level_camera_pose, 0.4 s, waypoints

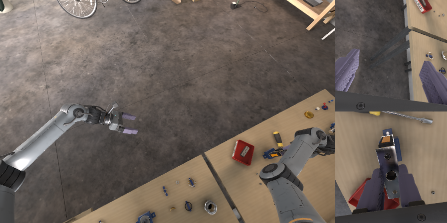R 695 812 109, 0 100 0, 43 0 -90, 25. L -183 712 236, 80 59 0, 28 -38 -88, 94. Base. Camera 972, 0 92 40, 100 0 0
R674703277500600500543500410025 L454678309580559500528462412094 B500500500

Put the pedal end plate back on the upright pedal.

R674704278500600500543500410001
